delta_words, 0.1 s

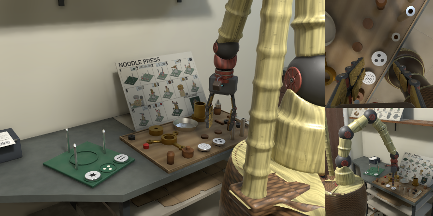R 215 476 1105, 0 100 0, 92 0 -39, 66. Base. Camera 1372, 0 35 94, 100 -1 0

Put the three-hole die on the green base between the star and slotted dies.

R down 6 near 1
